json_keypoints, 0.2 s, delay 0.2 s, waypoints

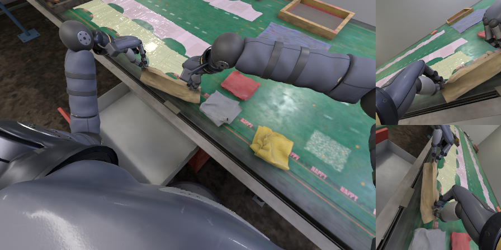R 469 152 930, 2 -1 -100, 52 85 0, 0, tips 14 36 125, 24 46 124, 7 49 126, -10 43 56, -22 42 51. L 491 362 941, 18 -18 -97, -96 20 -22, 0, tips 15 -39 125, 26 -48 125, 5 -48 126, -10 -43 56, -22 -41 51. Base. Head 22 62. Camera 110 24 1347, 43 18 -88, 38 -93 0
{"right": {"points": [466.9, 153.6, 1049.6, 464.0, 143.8, 929.6, 474.4, 160.9, 929.6], "thumb": [14.4, 36.2, 125.0], "index": [24.0, 46.0, 124.2], "middle": [7.4, 48.9, 126.3], "ring": [-10.2, 42.9, 55.7], "little": [-21.9, 41.8, 51.0]}, "left": {"points": [469.6, 384.3, 1056.9, 481.7, 364.1, 938.8, 500.8, 360.2, 943.1], "thumb": [15.4, -39.4, 125.1], "index": [25.6, -47.8, 124.9], "middle": [5.1, -48.2, 126.0], "ring": [-9.7, -43.1, 55.8], "little": [-21.7, -41.5, 51.1]}, "base": [0.0, 0.0, 0.000], "head": [0.386, 1.083]}

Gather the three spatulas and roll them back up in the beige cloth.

{"right": {"points": [481.4, 149.1, 1045.6, 478.6, 138.7, 925.6, 489.6, 156.5, 925.6], "thumb": [17.3, 59.7, 116.4], "index": [20.3, 37.2, 120.3], "middle": [4.7, 36.8, 119.5], "ring": [-10.2, 42.7, 55.8], "little": [-21.2, 41.0, 51.3]}, "left": {"points": [507.0, 379.6, 1054.1, 499.1, 360.5, 935.5, 518.7, 356.5, 936.5], "thumb": [17.4, -62.9, 115.3], "index": [20.4, -37.3, 120.5], "middle": [5.0, -37.2, 119.4], "ring": [-10.2, -42.7, 55.8], "little": [-21.1, -40.7, 51.4]}}
